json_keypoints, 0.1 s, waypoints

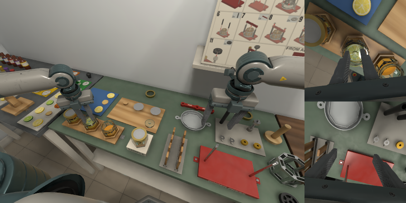R 502 -121 158, 0 0 -100, 15 -99 0, 93. L 379 466 76, 0 0 -100, 63 -78 0, 27. Base. Head 20 45. Camera 131 29 589, 66 24 -71, 34 -94 0
{"right": {"points": [501.9, -120.9, 277.9, 493.5, -65.2, 157.8, 510.4, -177.0, 158.0]}, "left": {"points": [378.9, 466.5, 195.8, 394.0, 448.1, 75.8, 364.4, 484.6, 75.7]}, "base": [0.0, 0.0, 0.000], "head": [0.348, 0.785]}

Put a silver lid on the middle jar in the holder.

{"right": {"points": [500.7, -122.0, 278.1, 493.3, -65.6, 158.2, 510.2, -177.4, 157.9]}, "left": {"points": [379.7, 466.2, 205.8, 393.9, 448.1, 85.7, 364.5, 484.7, 85.9]}, "base": [-0.4, 0.9, 0.000], "head": [0.336, 0.780]}
